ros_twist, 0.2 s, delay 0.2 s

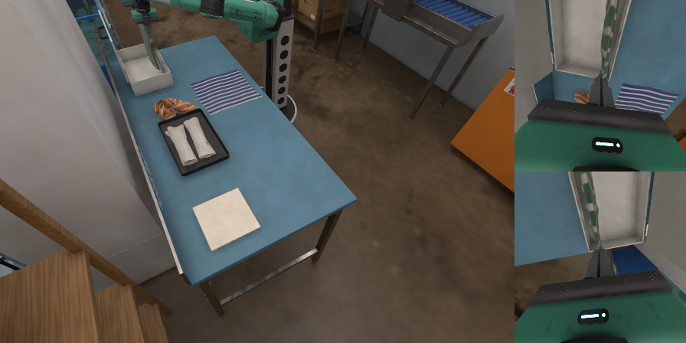R 681 -173 256, 8 0 -100, 100 1 8, 2. L 678 49 259, 8 -1 -100, -100 1 -8, 2. Base. Camera 854 1535 967, -28 -53 -80, -88 48 -1

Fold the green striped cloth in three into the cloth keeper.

right_twist: {linear: {x: -0.001, y: 0.000, z: -0.003}, angular: {x: 0.00, y: 0.00, z: 0.00}}
right_gripper: {position: 0.005}
left_twist: {linear: {x: 0.001, y: 0.000, z: -0.002}, angular: {x: 0.00, y: 0.00, z: 0.00}}
left_gripper: {position: 0.000}
cmd_vel: {linear: {x: 0.000, y: 0.000}, angular: {z: 0.00}}
